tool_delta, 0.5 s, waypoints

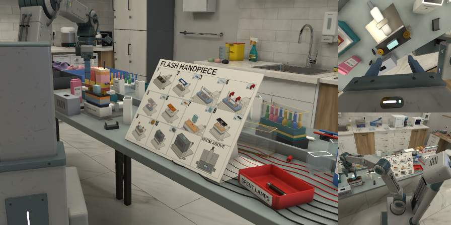R -328 211 1390, 0 100 -1, 22 -1 -98, 75. Base. Camera 384, 1 25 97, 100 -2 0

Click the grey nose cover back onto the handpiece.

R439455501500500373500 B500500500
